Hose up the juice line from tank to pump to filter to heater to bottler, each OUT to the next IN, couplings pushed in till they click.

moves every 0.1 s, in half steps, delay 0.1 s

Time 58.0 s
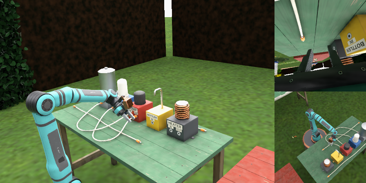C519 R480694642562567460554500584040

R489518433501556502500
R490518440498550501500
R490518448500542500500
R492512464499530502500
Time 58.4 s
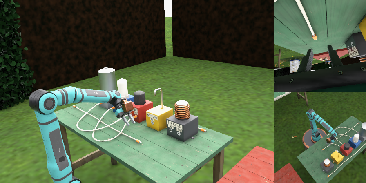C519 R479697632548568444576500565040

R494508478
hold
hold
hold
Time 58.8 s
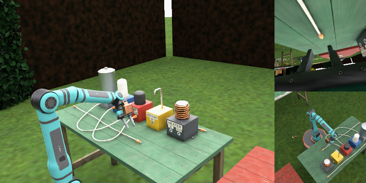C519 R478698627540568438583500555040

R501500496500500500496
R511516479500498500500
R527538458498494499500
R542562439498490499500
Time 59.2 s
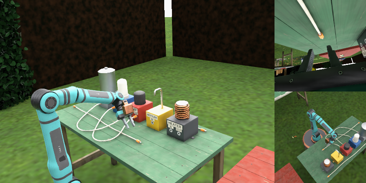C519 R479699627540568438584501555036

R549578430499488497500
R544580436499486497500
R537574448500484497500
R525558466498486499500
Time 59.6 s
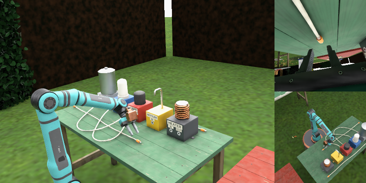C519 R485709618544567440581500559036

R515542481498488499500
R506526489
hold
R500504497
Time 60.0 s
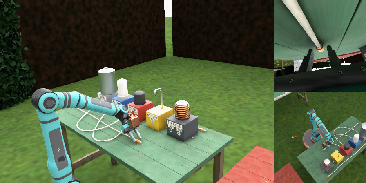C519 R489717613548566442577500564036

R498500499500498500464
R500498500
hold
hold
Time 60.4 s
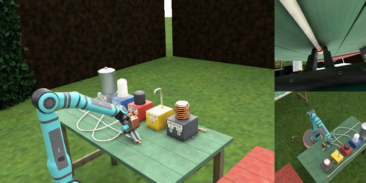C519 R489718613549566443576500565016

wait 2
R504482493
R510464485
R525444471500496500500
R541430456500490500500
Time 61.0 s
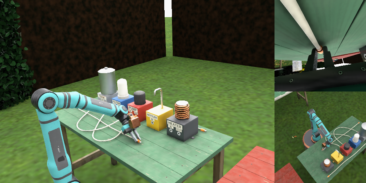C519 R490717613549566443576501565016

R561426439500484500500
R578426424501478499500
R589432413500474497500
R596438407500472497500
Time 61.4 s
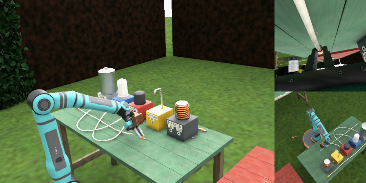C519 R497707605552567446572501570016

R600444405499472499500
R602450401499472499500
R603456402499472498500
R604460399500472497500
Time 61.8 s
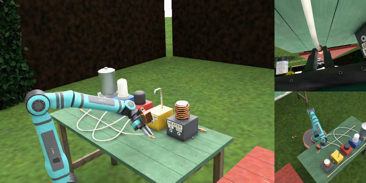C519 R512698591559567454561501579016

R606462400500472497500
R606464399501472497500
R606464400499472498500
R607462401499472498500
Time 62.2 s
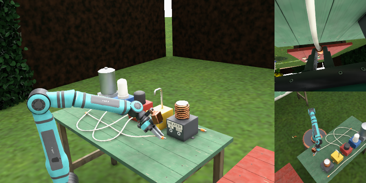C519 R528693577565567464549500587016

R605456403499472498500
R606452406499472498500
R605444410499472498500
R605436415499472498500
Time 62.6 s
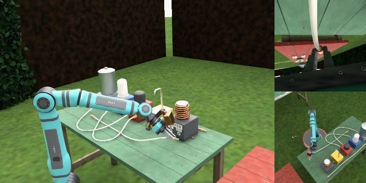C519 R544687563569567473536500593016

R603424423499472498500
R599412433499472498500
R590396449499472498500
R577382470499472496500
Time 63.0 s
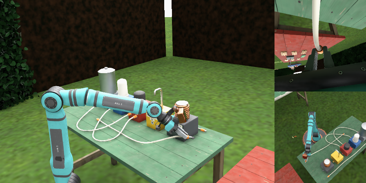C519 R560678551572567484522500598016

R557370497500472498500
R536366523500472498500
R506374554500472498500
R478392578500472498500
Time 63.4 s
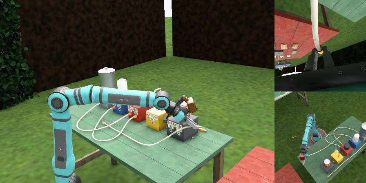C519 R570660548574567494508500600016

R448424598500472498500
R427456607500472500500
R411488612500470500500
R403510608502470500500
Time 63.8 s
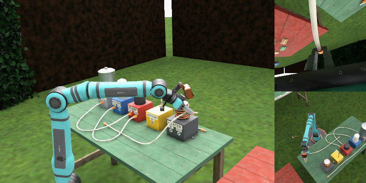C519 R566647561575566504494501600016

R399526607502470500500
R399538601502472500500
R399548600500472500500
R401554597500472500500
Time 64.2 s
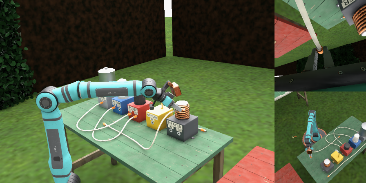C519 R552649577574566516479500598016

R404562595500472500500
R409570592501472502500
R415582590501472503500
R424592583501472503500
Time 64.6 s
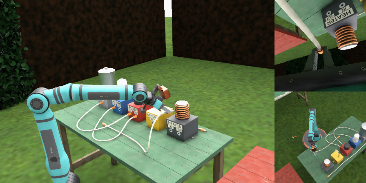C519 R538658591571566526465501594016

R439606574500472500500
R454618563500472500500
R476630548500472500500
R493636537502472501500
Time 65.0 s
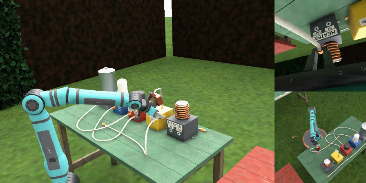C519 R528674603566566536452501588016

R514636536502472501500
R527632539502472501500
R540612545500476500500
R543590545500480500500
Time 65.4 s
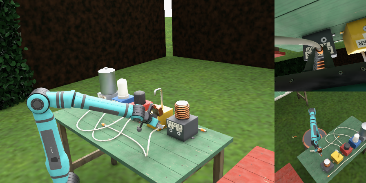C519 R529694610560566545440500580016

R540560543
R533538536
R521518524
hold
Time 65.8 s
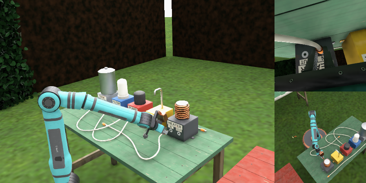C519 R535706616556566550433500574016

hold
hold
hold
hold
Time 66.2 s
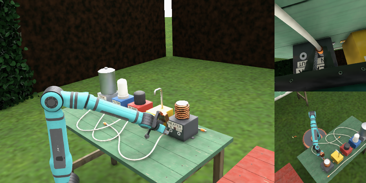C519 R537707618556566550433500574016

hold
R496496499
hold
hold
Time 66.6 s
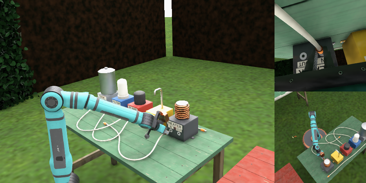C519 R537708618556566550433500574016

R505498510
R514500518
R520500523
R522498523
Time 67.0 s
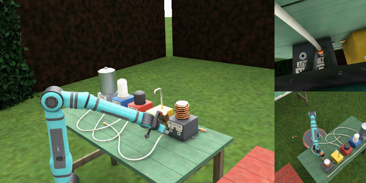C519 R537707619556566550433500574016

R522496523
R522496523
R522496523
R524498524
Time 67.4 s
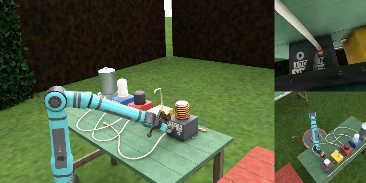C519 R541708622556567550433500574016

R521498522
R522498523
hold
hold
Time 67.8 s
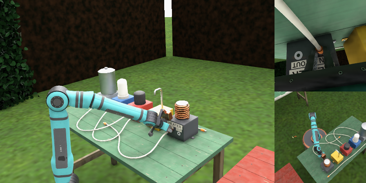C519 R543708623555568549433500574016

R509496511
R502496504
R496496499
R490496496
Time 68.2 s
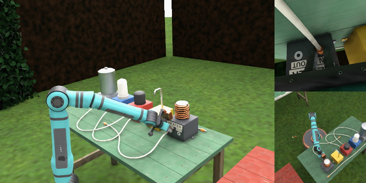C519 R543708623554568549433500574016

hold
hold
R491496498
hold
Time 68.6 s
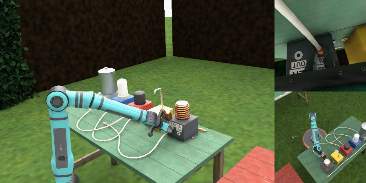C519 R543708623556567550433500575016

hold
R496496499500500500500
hold
hold
